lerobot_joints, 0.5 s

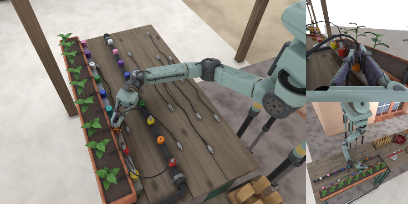R joints 83 73 -83 76 -22 57 -87, 816 -236 110, 66 75 -3, 75 -66 3, 11. Torso joints 610. Base. Camera 888 274 841, -26 -57 -78, -91 41 0
{"j1.pos": 82.7, "j2.pos": 73.2, "j3.pos": -82.8, "j4.pos": 76.4, "j5.pos": -21.7, "j6.pos": 56.8, "j7.pos": -87.2, "grip.pos": 9, "t1.pos": 609.6, "forward.pos": 0.0, "left.pos": 0.0, "turn_left.pos": 0.0}

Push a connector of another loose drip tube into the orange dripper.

{"j1.pos": 82.9, "j2.pos": 73.3, "j3.pos": -82.4, "j4.pos": 76.7, "j5.pos": -21.7, "j6.pos": 57.0, "j7.pos": -86.1, "grip.pos": 0, "t1.pos": 609.2, "forward.pos": 0.0, "left.pos": 0.1, "turn_left.pos": 0.0}
